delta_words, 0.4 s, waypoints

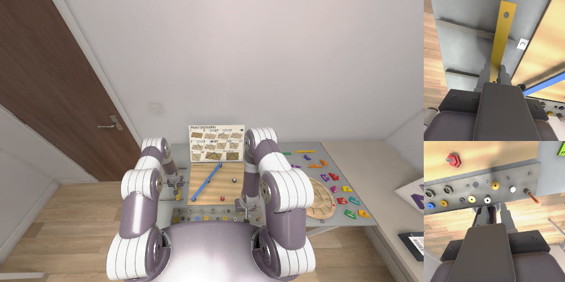R 164 826 236, 0 100 1, 100 0 2, 28. L -224 916 406, 0 100 1, 100 0 7, 21. Base. Camera 955, 0 74 67, 100 0 0

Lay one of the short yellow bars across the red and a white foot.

R near 1 tipaway 0 L right 76 up 36 near 3 cw 9 close 21 B500500500
